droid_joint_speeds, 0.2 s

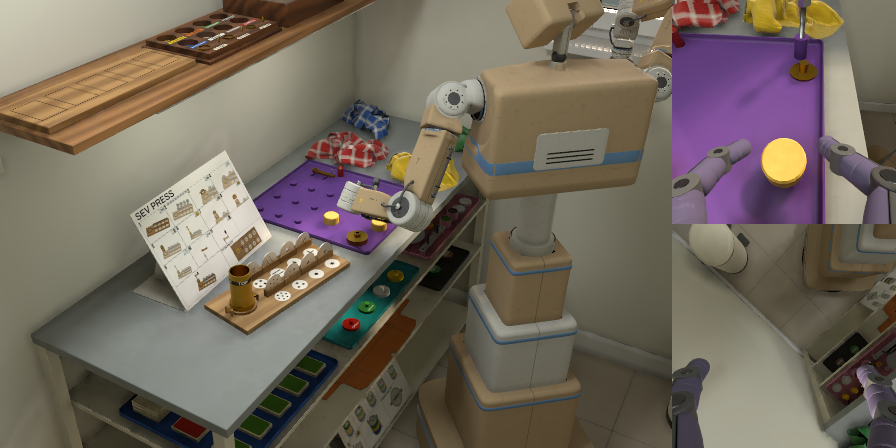R joints -31 143 20 110 -52 33 56, 360 -390 327, 0 0 -100, 0 100 0, 126, tips 0 -74 146, 0 74 147. L joints -33 22 39 101 -65 -4 103, 261 388 62, 67 -42 -62, -53 -85 0, 58, tips 0 37 146, 0 -37 147. Torso joints 666. Base. Camera -1690 902 1285, 83 -16 -53, -19 -98 0

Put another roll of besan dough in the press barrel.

[0.00, 0.00, 0.00, 0.00, 0.00, 0.00, 0.00, 0.00, 0.000, 0.000, 0.000, 0.000, 0.000, 0.000, 0.10, -0.01, -0.15, -0.36, 0.12, 0.05, -0.30, 0.54, 0.000, 0.000, 0.000, 0.000, 0.000, 0.000, 0.000, 0.000, 0.000, 0.00]
